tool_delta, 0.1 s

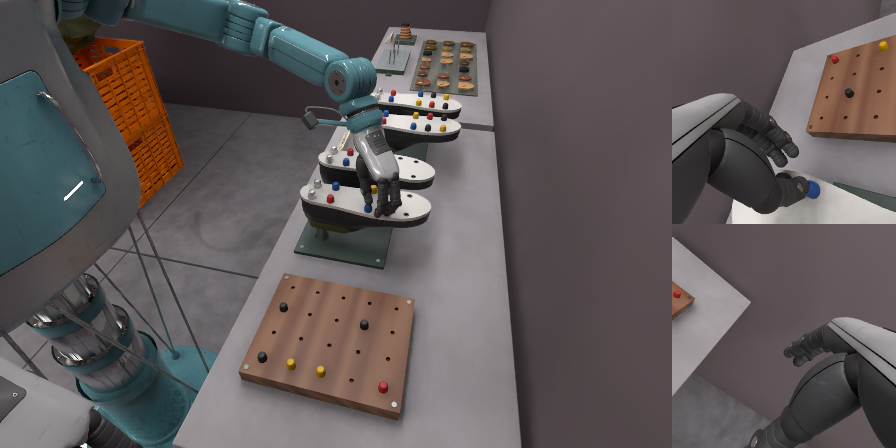R -202 346 96, 0 100 0, 94 0 -34, 96, tips 15 -12 123, 21 106 124, 4 106 125. L 66 454 541, 0 100 0, -54 1 84, 21, tips 16 -29 123, 24 -66 126, 7 -66 125. Base. Camera 586, -1 68 73, 100 1 0

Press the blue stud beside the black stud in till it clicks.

R501502501500500500500 L501502520500500500501t499501501i500500500m500500500 B500500500
